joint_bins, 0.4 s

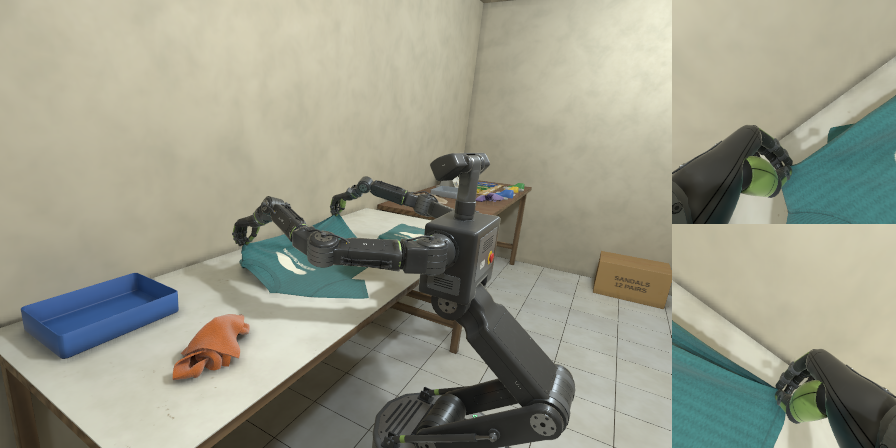R joints 92 35 -76 54 65 -55 21, 739 -295 939, 23 0 -97, 97 1 23, 0, tips 17 46 121, 21 60 125, 4 58 124, -12 54 122, -28 56 109. L joints 90 38 -74 58 63 -57 24, 728 307 940, 23 0 -97, -97 -2 -23, 0, tips 16 -48 121, 21 -60 126, 5 -54 124, -12 -52 122, -28 -54 109. Torso joints 273. Base. Camera -374 1332 1438, 54 -80 -27, -82 -57 5

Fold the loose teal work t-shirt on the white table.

139 129 124 130 125 139 133 0 128 128 128 128 128 128 128 128 128 128 128 128 128 128 128 139 129 126 129 123 136 132 0 128 127 128 128 128 128 128 128 128 128 128 128 128 128 128 128 128 128 128
